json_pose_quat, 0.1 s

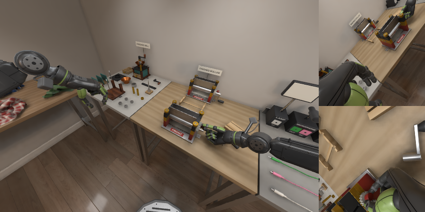R 479 -199 77, 50 87 0, 23 -13 -97, 5, tips 15 33 124, 16 60 125, 7 45 63, -10 43 56, -22 42 51. L 451 308 232, 0 0 -100, -64 77 0, 36, tips 15 -21 125, 24 -72 125, 6 -73 126, -10 -41 66, -21 -39 60. Base. Camera 105 7 549, 74 6 -67, 8 -100 0
{"right": {"position": [0.479, -0.199, 0.077], "rotation": [0.653, -0.701, 0.090, -0.270], "gripper": 0.005, "thumb": [0.015, 0.033, 0.124], "index": [0.016, 0.060, 0.125], "middle": [0.007, 0.045, 0.063], "ring": [-0.010, 0.043, 0.056], "little": [-0.022, 0.042, 0.051]}, "left": {"position": [0.451, 0.308, 0.232], "rotation": [0.000, -0.339, 0.941, -0.001], "gripper": 0.036, "thumb": [0.015, -0.021, 0.125], "index": [0.024, -0.072, 0.125], "middle": [0.006, -0.073, 0.126], "ring": [-0.010, -0.041, 0.066], "little": [-0.021, -0.039, 0.060]}, "base": [0.000, 0.000, 0.000]}

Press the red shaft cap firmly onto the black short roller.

{"right": {"position": [0.479, -0.198, 0.077], "gripper": 0.000, "thumb": [0.015, 0.035, 0.123], "index": [0.016, 0.058, 0.124], "little": [-0.021, 0.041, 0.051]}, "left": {"position": [0.451, 0.307, 0.232], "gripper": 0.037, "middle": [0.006, -0.072, 0.126]}}
